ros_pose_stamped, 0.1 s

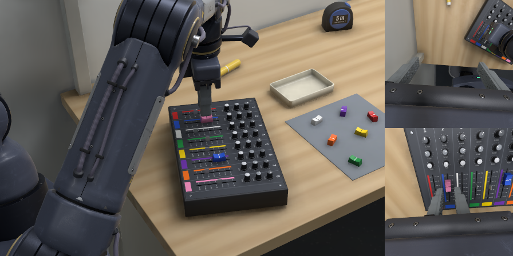R 465 129 82, 0 0 -100, -37 -93 0, 20. L 428 285 290, 0 0 -100, 0 -100 0, 110. Camera -23 -746 802, 37 70 -61, 87 -49 -4
right_pose: {position: {x: 0.4648, y: 0.1286, z: 0.0823}, orientation: {x: 0.982, y: -0.187, z: 0.001, w: 0.001}}
right_gripper: {position: 0.0200}
left_pose: {position: {x: 0.4285, y: 0.2845, z: 0.2901}, orientation: {x: 1.000, y: 0.000, z: -0.001, w: 0.001}}
left_gripper: {position: 0.1100}

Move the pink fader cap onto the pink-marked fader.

right_pose: {position: {x: 0.4685, y: 0.1282, z: 0.0735}, orientation: {x: 0.982, y: -0.187, z: -0.002, w: -0.004}}
left_pose: {position: {x: 0.4285, y: 0.2845, z: 0.2901}, orientation: {x: 1.000, y: 0.000, z: 0.000, w: 0.000}}
